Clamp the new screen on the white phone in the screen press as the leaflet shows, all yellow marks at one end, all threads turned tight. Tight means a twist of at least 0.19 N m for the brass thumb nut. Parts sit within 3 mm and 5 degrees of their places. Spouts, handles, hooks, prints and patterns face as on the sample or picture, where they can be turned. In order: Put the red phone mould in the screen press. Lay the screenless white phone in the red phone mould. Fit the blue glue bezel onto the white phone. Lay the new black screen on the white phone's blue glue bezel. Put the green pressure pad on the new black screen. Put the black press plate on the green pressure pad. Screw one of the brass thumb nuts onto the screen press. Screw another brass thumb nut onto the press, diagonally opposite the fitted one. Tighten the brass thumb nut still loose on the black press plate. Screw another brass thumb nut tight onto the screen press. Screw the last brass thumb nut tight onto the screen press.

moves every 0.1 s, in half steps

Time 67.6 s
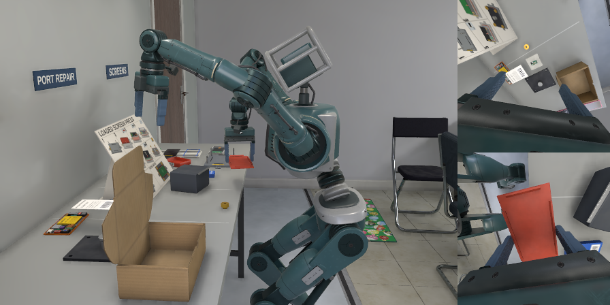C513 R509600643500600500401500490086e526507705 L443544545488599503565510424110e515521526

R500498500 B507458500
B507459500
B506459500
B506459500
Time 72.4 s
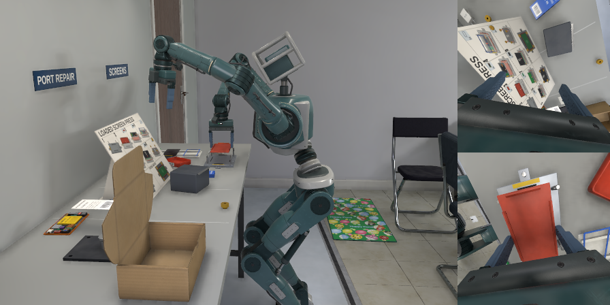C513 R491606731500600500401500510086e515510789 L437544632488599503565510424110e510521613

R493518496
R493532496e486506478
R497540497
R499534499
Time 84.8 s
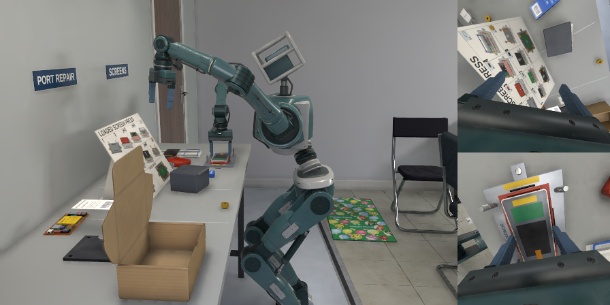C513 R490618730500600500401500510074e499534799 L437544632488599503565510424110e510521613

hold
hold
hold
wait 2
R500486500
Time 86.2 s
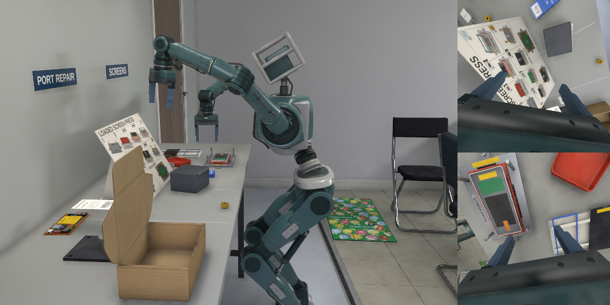C513 R471603750500600500400500508082e507534813 L437544632488599503565510424110e510521613

R416502586500496500500e509526531
R420510579e503526523
R427522572
R453540549501498501500
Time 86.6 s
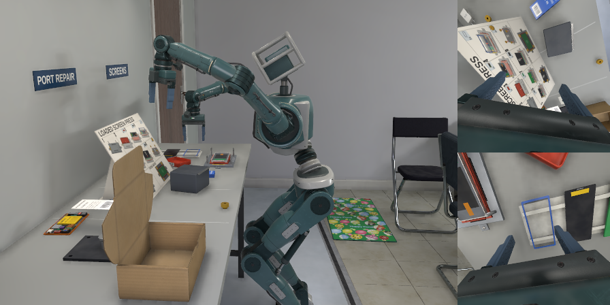C513 R455606766501600500400501506082e508540819 L437544632487599503565510424110e510521613

R475554526
R490548507
R497532500
R500514497
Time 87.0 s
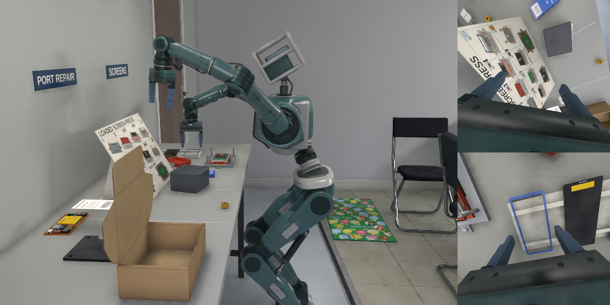C513 R453615768500600500400500505082e506544819 L437544632488599503565510424110e510521613

R501506499
hold
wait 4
R499506499
R497514500
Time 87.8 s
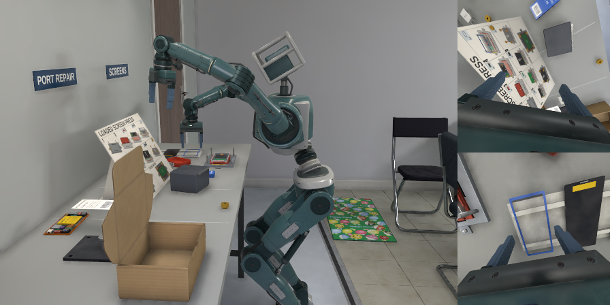C513 R453615768500600500400500505082e506545819 L437544632488599503565510424110e510521613

R497522500500502500500
R497528500
R499524499
R500516500
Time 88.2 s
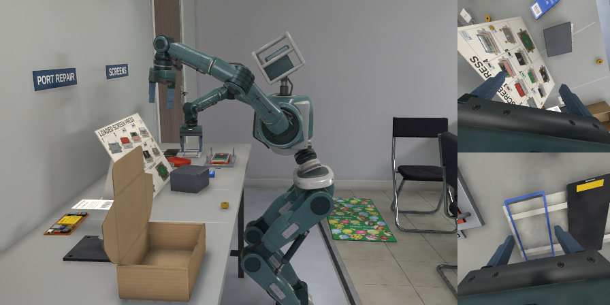C513 R453620768500600500400500506082e505547819 L437544632488599503565510424110e510521613

hold
hold
hold
R500500500500500500487
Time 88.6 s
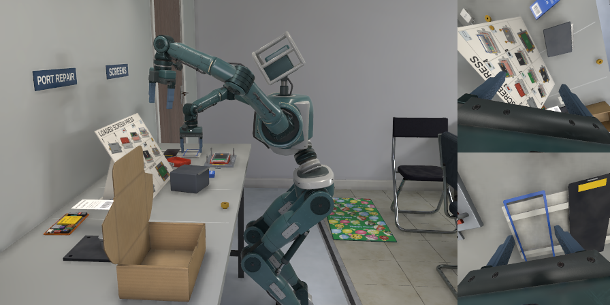C513 R453621768500600500400500506082e505548819 L437544632488599503565510424110e510521613

hold
hold
hold
hold
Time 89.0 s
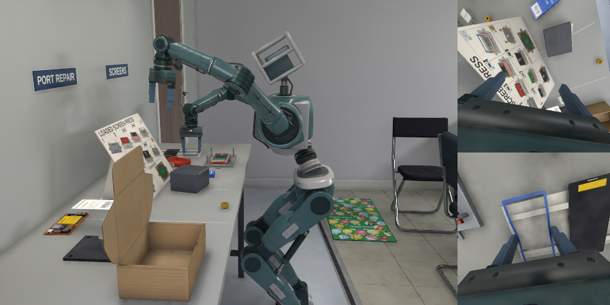C513 R453621768500600500400500506069e505548819 L437544632488599503565510424110e510521613

hold
hold
hold
R500484500
R501466499
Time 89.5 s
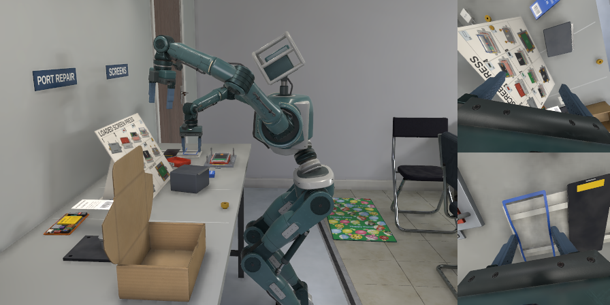C513 R453619768500600500400500506069e505547819 L437544632488599503565510424110e510521613

R504436496e511466497
R514416488
R536424466500502500500
R560446441
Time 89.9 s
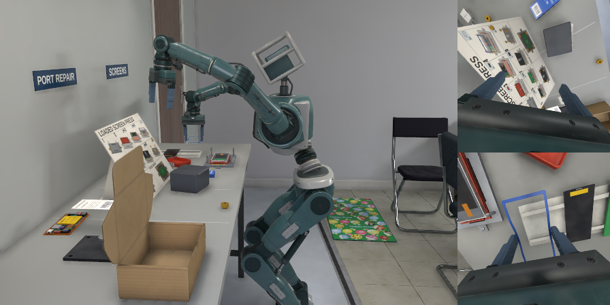C513 R458604763500600500400500507069e508540819 L437544632488599503565510424110e510521613

R577474424500502500500
R584490414500504500500
R587500411e490468462
R588502413499502499500e487466454
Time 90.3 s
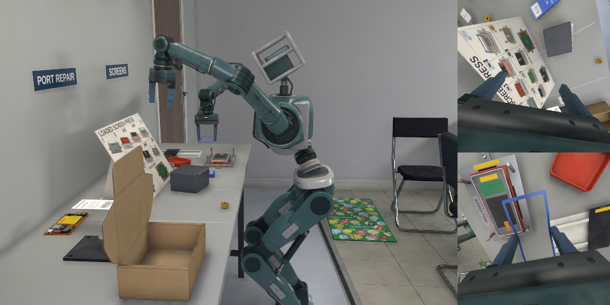C513 R476602745499600500400499509069e507533813 L437544632488599503565510424110e510521613

R585510415499502499500
R577524424499502499500
R552544447
R527556473
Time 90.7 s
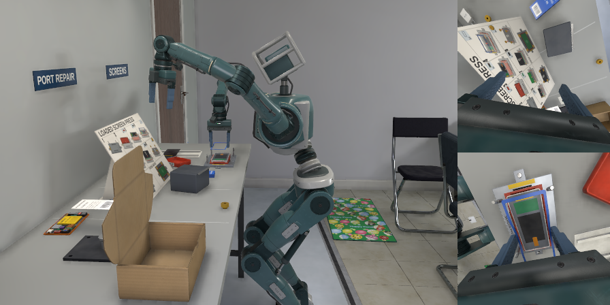C513 R489608731499600500401499510069e503530803 L437544631488599503565510424110e510521613

R510550490
R503534497
R500516500
hold
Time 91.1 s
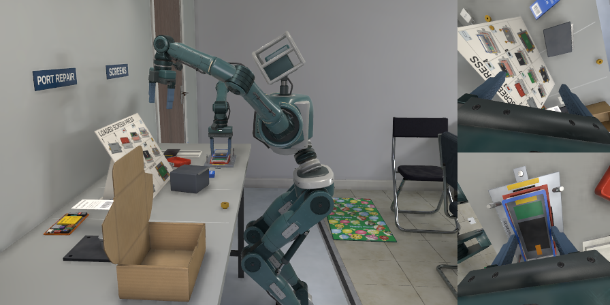C513 R490614730500600499401500510069e500533800 L437544632488599503565510424110e510521613

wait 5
R500502500
R497506500501500499500
R499508501
R500508500
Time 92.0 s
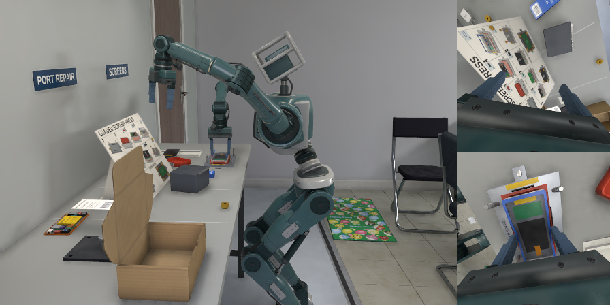C513 R490615731500600500401500510069e500533800 L437544632488599503565510424110e510521613

R500508500
R500510500
R500510500
R500510500
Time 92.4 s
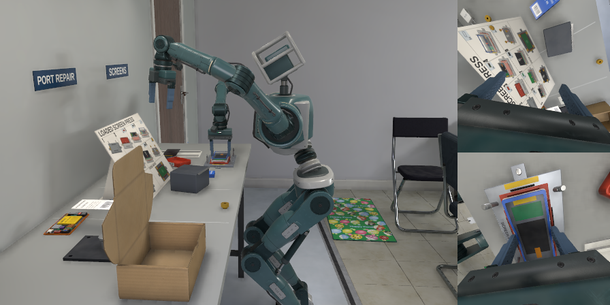C513 R490617731500600500401500510069e499534800 L437544632488599503565510424110e510521613

R500506500
R500500500
hold
hold
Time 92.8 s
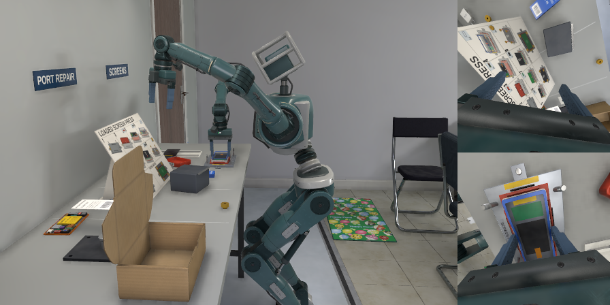C513 R490617731500600500401500510069e499534800 L437544632488599503565510424110e510521613

hold
hold
hold
R500500500500500500509
hold
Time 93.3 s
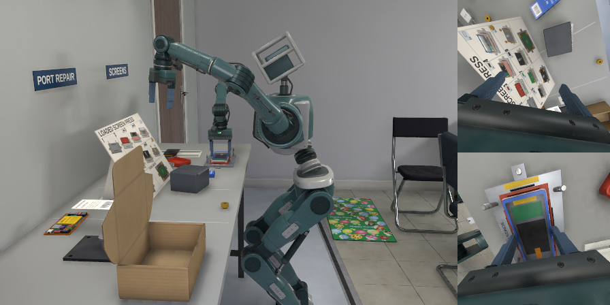C513 R490617731500600500401500510075e499534800 L437544632488599503565510424110e510521613

hold
hold
hold
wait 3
R500488500
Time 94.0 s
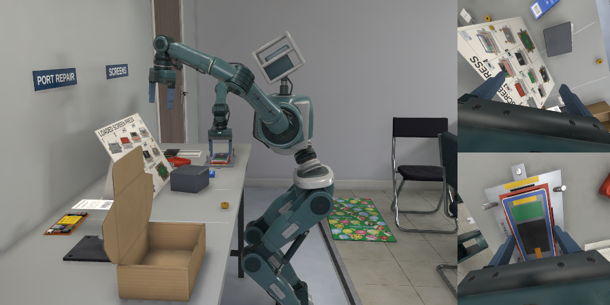C513 R490617731500600500401500510078e499534800 L437544632488599503565510424110e510521613

R499472501500500500505
R492448506
R480436512
R452444529
